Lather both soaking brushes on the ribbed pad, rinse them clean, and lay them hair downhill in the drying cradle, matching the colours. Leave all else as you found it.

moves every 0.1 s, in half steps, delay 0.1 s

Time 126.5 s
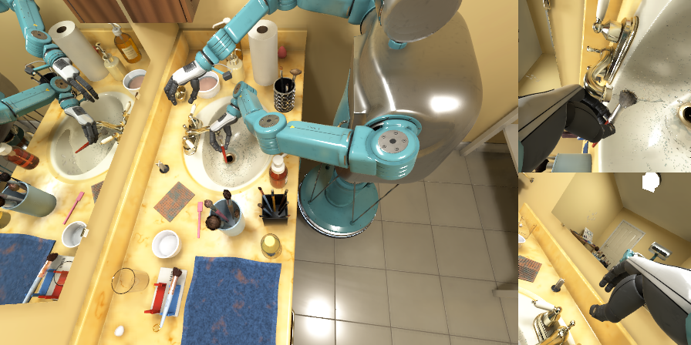C565 R424664394462589475417455467038t515520624i521574626m504573625e513623466 L449711375500580440594521527007t514464624i521443625m504442626e499650348

hold
hold
hold
hold
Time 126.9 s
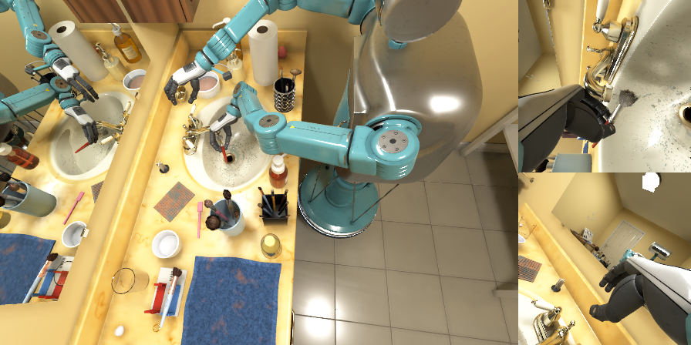C565 R424664394462589475417455467038t515520624i521574626m504573625e513623466 L449711375500580440594521527007t514464624i521442625m504442626e499650348

hold
hold
hold
hold
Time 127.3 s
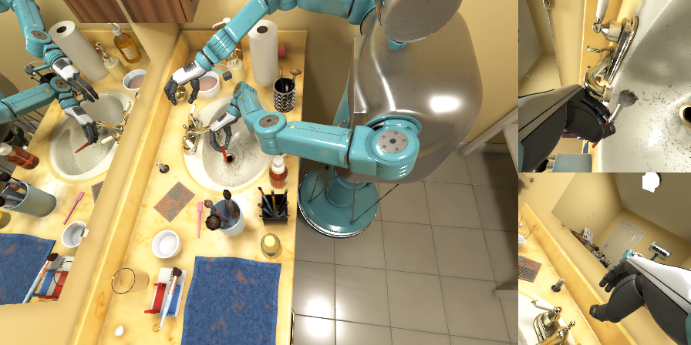C565 R424664394462589475417455467038t515520624i521574626m504573625e513623466 L449711375500580440594521527007t514464624i521442625m504442626e499650348

hold
Lt503483494m501506497
hold
hold
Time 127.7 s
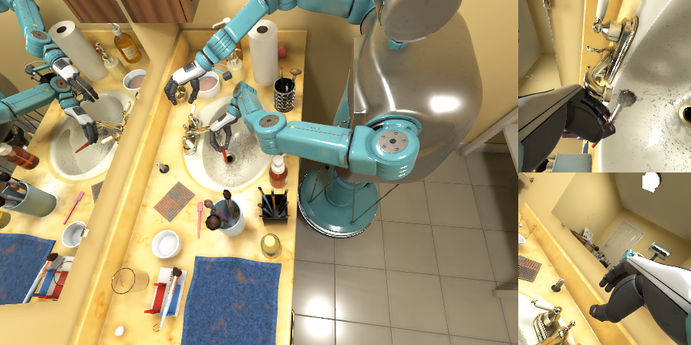C565 R424664394462589475417455467038t515520624i521574626m504573625e513623466 L449711375500580440594521527007t515464624i521442625m504442626e499650348

hold
hold
hold
hold
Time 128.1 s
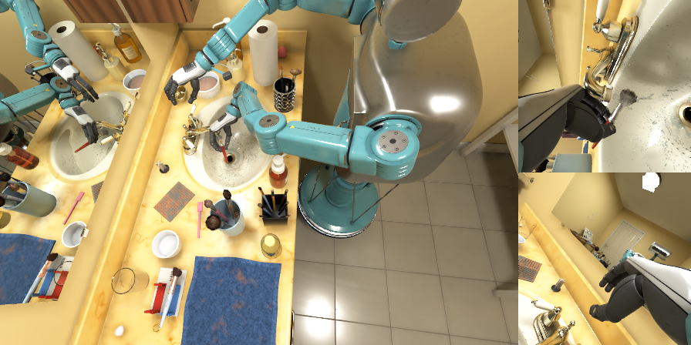C565 R424664394462589475417455467038t515520624i521574626m504573625e513623466 L449711375500580440594521527007t515464624i521442625m504442626e499650348

hold
hold
Lt502482493m500508497
hold
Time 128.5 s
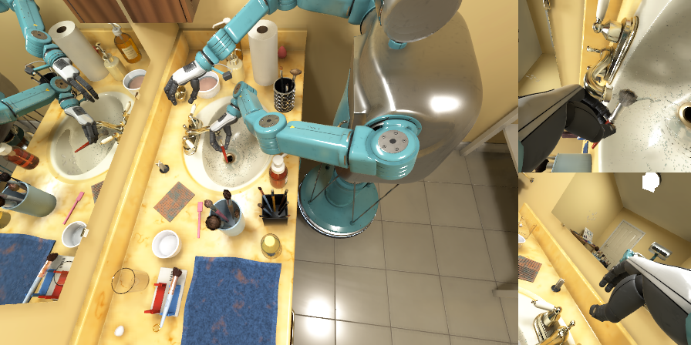C565 R424664394462589475417455467038t515520624i521574626m504573625e513623466 L449711375500580440594521527007t515464624i521442625m504442626e499650348

hold
hold
hold
hold
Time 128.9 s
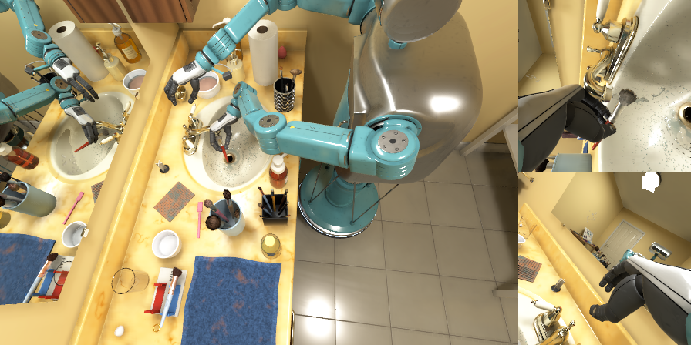C565 R424664394462589475417455467038t515520624i521574626m504573625e513623466 L449711375500580440594521527007t516465624i521442625m504443626e499650348

hold
hold
hold
hold
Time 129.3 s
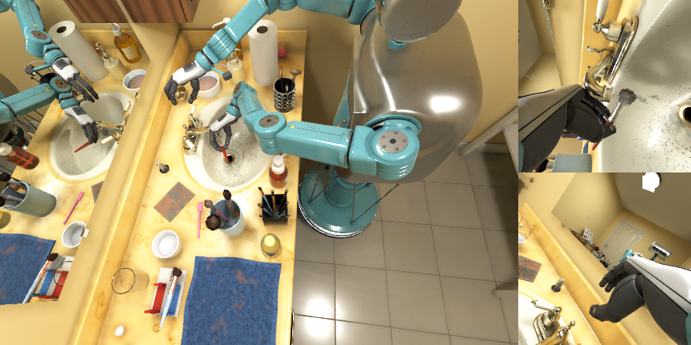C565 R424664394462589475417455467038t515520624i521574626m504573625e513623466 L449711375500580440594521527007t516465624i521442625m504443626e499650348

hold
hold
hold
hold
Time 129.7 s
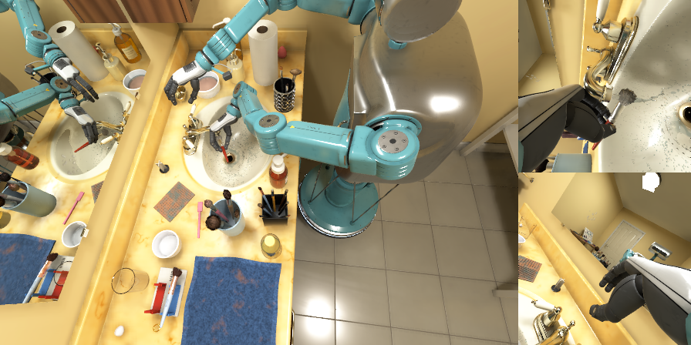C565 R424664394462589475417455467038t515520624i521574626m504573625e513623466 L449711375500580440594521527007t516465624i521442625m504443626e499650348

hold
hold
hold
hold
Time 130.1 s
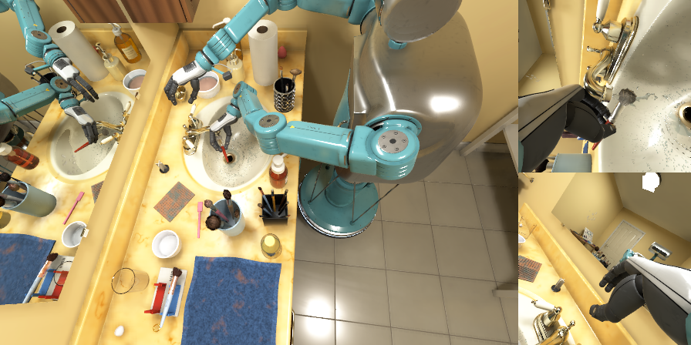C565 R424664394462589475417455467038t515520624i521574626m504573625e513623466 L449711375500580440594521527007t516465624i521442625m504443626e499650348

hold
hold
hold
hold
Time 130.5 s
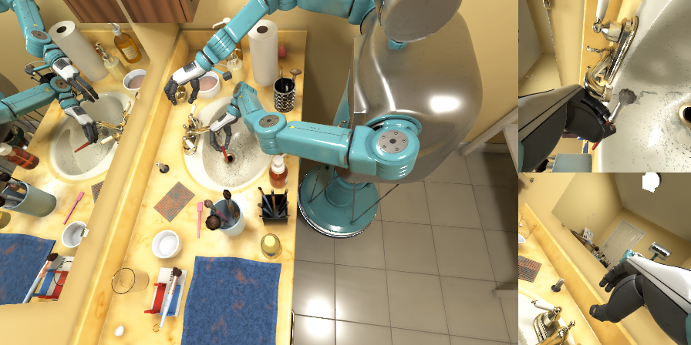C565 R424664394462589475417455467038t515520624i521574626m504573625e513623466 L449711375500580440594521527007t516465624i521442625m504443626e499650348

hold
hold
hold
hold
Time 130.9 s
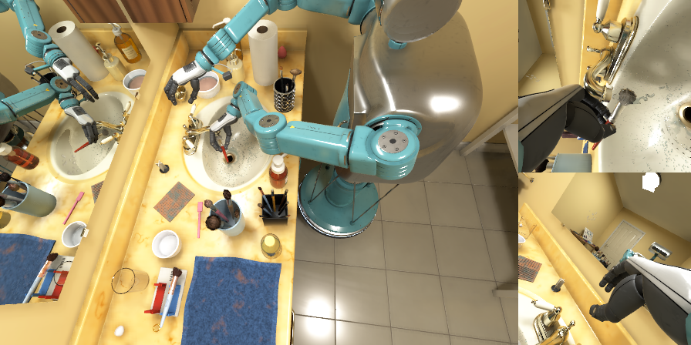C565 R424664394462589475417455467038t515520624i521574626m504573625e513623466 L449711375500580440594521527007t516465624i521442625m504443626e499650348

hold
hold
L503500497
L516496473e482504456
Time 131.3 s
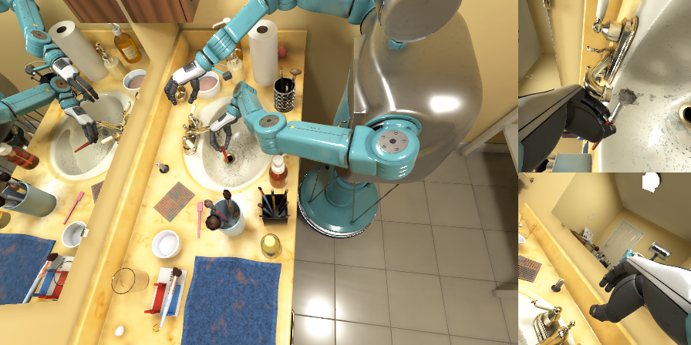C565 R424664394462589475417455467038t515520624i521574626m504573625e513623466 L449711375500580440594521527007t516465624i521442625m504443626e499650348

L527488445503502500500e465498416
L516480414506504500500e458484387
L494472394507504499500e464470375
L471470385507502496500t501482494e475466373
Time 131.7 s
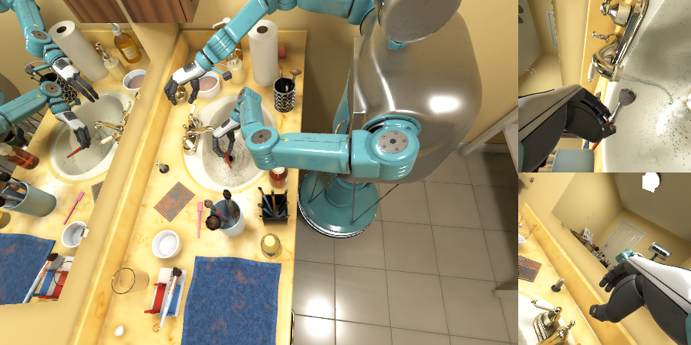C565 R424664394462589475417455467038t515520624i521574626m504573625e513623466 L452709364498581441594521526007t516465624i521442625m504443626e493649332

R500504497 L458468387509502494500e488464380
R504526479 L451466388509500494500e498462390
R510550459 L447462389507498496500e506460398
R514568446 L446460391506498494500e512464410
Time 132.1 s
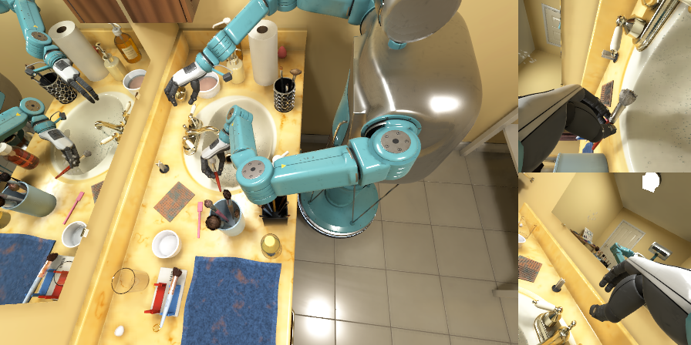C565 R424666393461589475417455467038t515520624i521574626m504573625e513625465 L445702340500584446595516525007t515465624i521442625m504443626e490641306

R512574444 L447458392506498494500e517466418
R510576442 L450460392506498494500
R510578442 L450462392504500496500
R503576449 L450464389
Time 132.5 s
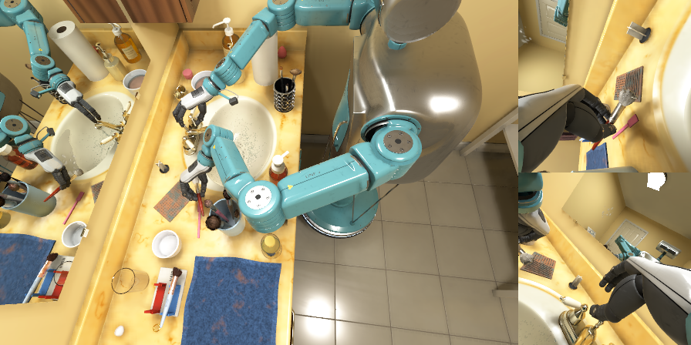C565 R427681381462589475417455467038t515520624i521574626m504573625e511638457 L434694317504587450596511527007t515465624i521442625m504443626e494634288

R493574459 L451468388501504501500
R483564472e500536446 L453474387500508506500
R476548484e497520452 L455478387499514510500
R470512498500502500500 L460486385497518511500
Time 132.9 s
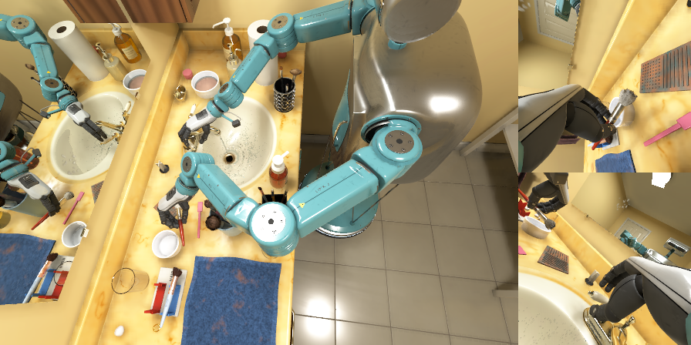C565 R426697372462589475417455467038t515520624i521574626m504573625e511649446 L423687293502587451596511525007t515465624i521442625m504443626e500631275

R469484505500504500500 L461494384497520514500
R470476498500514500500 L464500384496524518500
R475488486500522500500 L465508385494526520500e540506458
R476496481501526501500 L468518388493528521500
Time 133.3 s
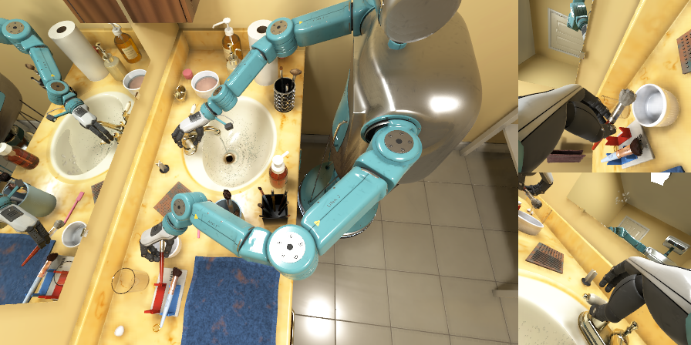C565 R419696372461589476416455471039t515520624i521574626m504573625e510647439 L414685269486586450597521510007t515465624i521442625m504443626e509631264

R473498484501524501500t501502500 L470526395494528520500
R473500490500522500500t501503500 L479538419496522516500
R476500493500518500500t501504500 L485542448497514511500
R486500497499512501500 L492530477499508507500t500481493
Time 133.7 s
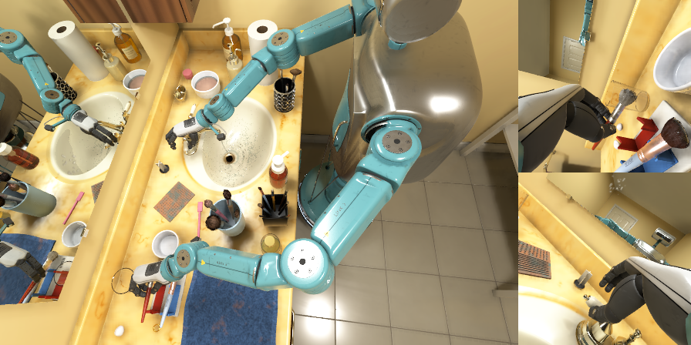C565 R414696369457589484412455486041t515518625i521574626m504573625e510648426 L408690247466580451594534491007t515465624i521442625m504443626e515635259

Rt501504500 L497512494
Rt502505499 L500502500
Rt502506499 Lt500484494i499509496m501506497
R500498500 L499502501t500487496i499507498m501505498
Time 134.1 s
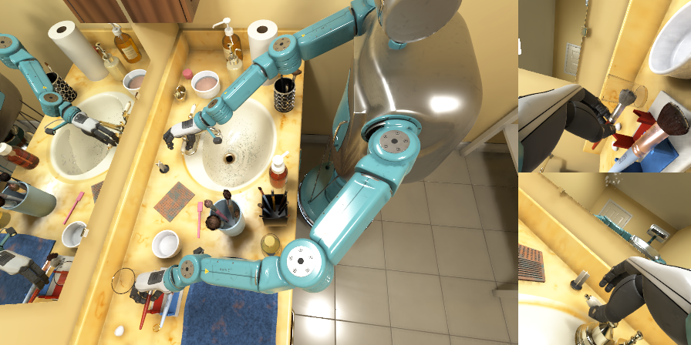C565 R412696368456589486411455491041t515518625i521574626m504573625e511648421 L407693244462579451592537487007t515465624i521442625m504443626e515638260

R508482500t501506499 L500506503499504499500
R518464502t501507499 L499512504497508497500
R524452502t501504500 L500514503497508497500i500508497
R524446502t499499501 L500514503497506497500
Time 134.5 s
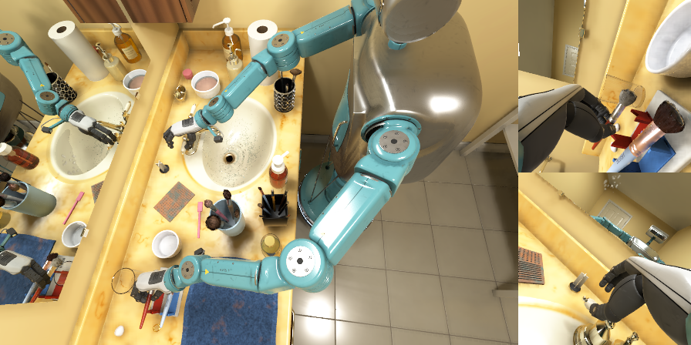C565 R414692368456589486411455491036t516523624i521574626m504573625e510647426 L407695244461579452592536484008t515465624i521442625m505443626e515638260

R520442500t499497501e490466535 L500516503496504499500
R518440499t499497500 L500516503497504500500
R517438497 L500514500
R517438497 L500512500
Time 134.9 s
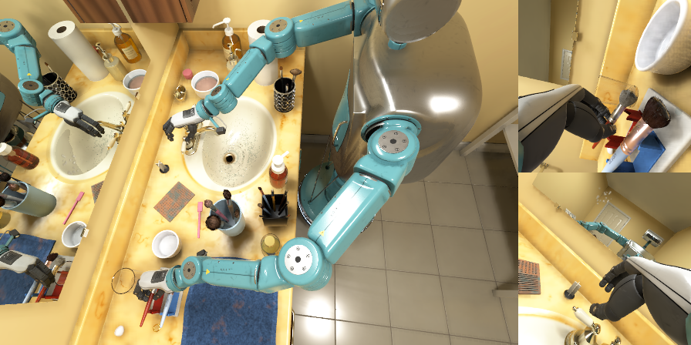C565 R418680368456589486412454491037t515522625i521574626m504573625e508641434 L406698245460578451592534480008t515465625i521443625m505443626e514640261

R516440496 L499512501
R513448496 L499510501
R507470496
R501490499 L501502499
